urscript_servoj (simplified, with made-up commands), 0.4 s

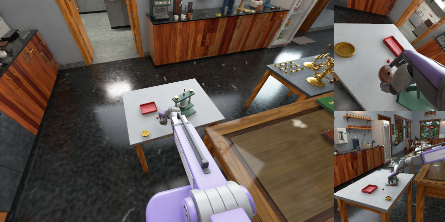R joints 1 72 59 21 -39 -35, 658 50 70, -1 0 -100, 93 38 -1, 24, tips 15 15 122, 16 77 123, 7 32 70, -8 28 64, -17 31 56. Torso joints 703. Base. Head -12 49. Camera 32 155 920, 64 -14 -75, -21 -98 0
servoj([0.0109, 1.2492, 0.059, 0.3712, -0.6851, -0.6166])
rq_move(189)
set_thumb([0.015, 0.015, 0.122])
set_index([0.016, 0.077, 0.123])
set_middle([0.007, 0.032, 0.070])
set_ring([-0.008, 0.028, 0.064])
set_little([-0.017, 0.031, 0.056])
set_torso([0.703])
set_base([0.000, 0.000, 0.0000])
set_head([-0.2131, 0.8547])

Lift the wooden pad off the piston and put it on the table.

servoj([0.0110, 1.1626, 0.077, 0.4155, -0.6043, -0.6720])
rq_move(230)
set_thumb([0.015, 0.024, 0.121])
set_index([0.016, 0.068, 0.123])
set_ring([-0.008, 0.028, 0.062])
set_little([-0.017, 0.031, 0.057])
